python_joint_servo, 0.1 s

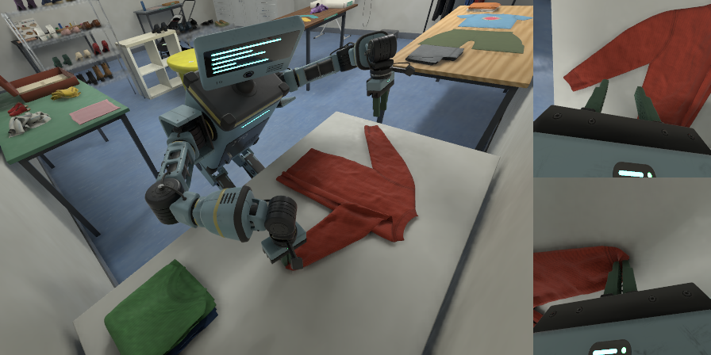R joints 128 47 -90 79 -88 92 -132, 609 -337 14, -1 1 -100, -27 -96 0, 4. L joints 145 46 -83 92 -83 104 -133, 569 273 194, 17 0 -99, 0 -100 0, 47. Torso joints 264. Base. Camera 863 -585 669, -55 49 -67, 73 67 -12
right.servo_j([2.234, 0.826, -1.569, 1.387, -1.539, 1.610, -2.303])
right.gripper.move(0.004)
left.servo_j([2.526, 0.802, -1.445, 1.600, -1.449, 1.807, -2.321])
left.gripper.move(0.047)
torso.move(0.264)
base.move(0.000, 0.000, 0.000)

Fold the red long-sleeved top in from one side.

right.servo_j([2.237, 0.825, -1.568, 1.390, -1.538, 1.614, -2.309])
left.servo_j([2.526, 0.801, -1.445, 1.599, -1.449, 1.807, -2.321])
